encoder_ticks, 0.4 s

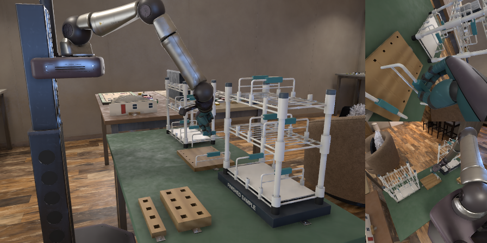R joints 41 81 10 68 -134 -50 7, 570 -187 150, 42 0 -91, -1 100 0, 8, tips 15 34 125, 24 57 125, 6 57 126, -10 43 56, -21 41 52. Torso joints 887. Base. Camera 83 -1282 481, 31 92 -23, 95 -32 -1
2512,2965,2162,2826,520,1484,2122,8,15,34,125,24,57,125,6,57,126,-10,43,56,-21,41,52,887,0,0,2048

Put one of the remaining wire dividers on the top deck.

2506,2768,2174,2968,511,1464,2192,0,16,44,122,23,53,124,6,53,124,-10,43,56,-20,41,53,887,0,0,2048
